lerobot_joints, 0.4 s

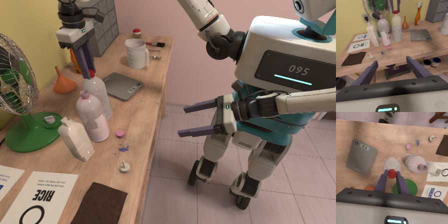R joints -3 135 -33 75 -35 77 41, 314 -645 230, 0 -1 -100, 97 25 0, 30. L joints 119 -9 -119 117 5 -31 -59, 297 -262 142, 19 -85 -50, -98 -22 0, 105. Torso joints 384. Camera 708 -153 601, -65 -28 -71, -43 90 4
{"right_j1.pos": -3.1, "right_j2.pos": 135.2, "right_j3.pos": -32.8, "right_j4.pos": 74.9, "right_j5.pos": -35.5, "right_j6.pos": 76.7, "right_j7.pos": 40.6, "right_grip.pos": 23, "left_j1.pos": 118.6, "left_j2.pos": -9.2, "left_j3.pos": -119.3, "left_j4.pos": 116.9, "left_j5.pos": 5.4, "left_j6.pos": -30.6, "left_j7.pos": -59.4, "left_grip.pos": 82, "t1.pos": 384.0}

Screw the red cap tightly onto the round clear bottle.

{"right_j1.pos": -3.6, "right_j2.pos": 135.3, "right_j3.pos": -33.5, "right_j4.pos": 75.4, "right_j5.pos": -34.7, "right_j6.pos": 75.6, "right_j7.pos": 93.0, "right_grip.pos": 17, "left_j1.pos": 118.8, "left_j2.pos": -9.4, "left_j3.pos": -119.3, "left_j4.pos": 116.7, "left_j5.pos": 5.6, "left_j6.pos": -30.3, "left_j7.pos": -59.4, "left_grip.pos": 82, "t1.pos": 382.8}
